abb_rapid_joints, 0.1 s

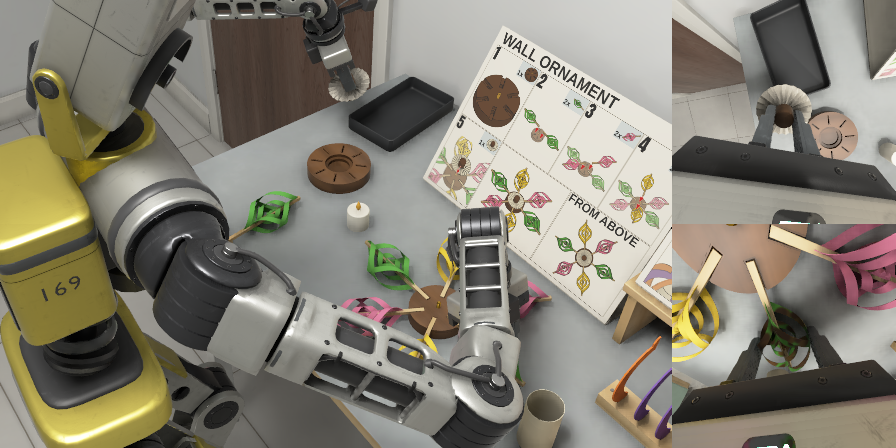R joints 59 44 -74 98 -124 100 137, 445 -260 23, 2 -29 -96, 100 8 0, 63. L joints 72 54 -71 94 -116 80 19, 551 304 133, 37 6 -93, -29 -94 -18, 25. Torso joints 384. Base. Camera -127 -742 974, 38 61 -70, 85 -53 0
T_ROB_R: MoveAbsJ [59.0,43.6,-73.9,98.2,-124.1,99.7,136.7], vmax, fine, tool0;
T_ROB_R: g_MoveTo 62.5;
T_ROB_L: MoveAbsJ [72.3,53.8,-71.3,93.6,-116.4,79.8,19.2], vmax, fine, tool0;
T_ROB_L: g_MoveTo 24.7;
Set_torso [384.0];
Set_base [0.0,0.0,0.0];

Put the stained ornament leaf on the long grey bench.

T_ROB_R: MoveAbsJ [60.0,44.0,-73.2,99.3,-123.1,101.2,136.9], vmax, fine, tool0;
T_ROB_R: g_MoveTo 57.6;
T_ROB_L: g_MoveTo 0.3;
